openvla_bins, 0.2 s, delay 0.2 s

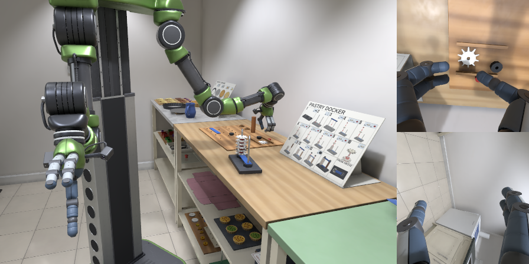R -229 130 484, 28 66 -70, 15 -75 -65, 126, tips 0 -75 146, 12 74 147, -12 74 147. L 370 -7 1546, -1 97 25, -29 -24 93, 42, tips 0 30 130, 12 -29 131, -12 -29 131. Base. Camera 482, 1 -96 -26

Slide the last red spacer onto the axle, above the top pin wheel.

128 128 128 128 128 128 255 128 128 128 128 128 128 128 128 128 139 132 147 129 106 122 86 128 128 128 128 128 128 128 128 128 128 128 128
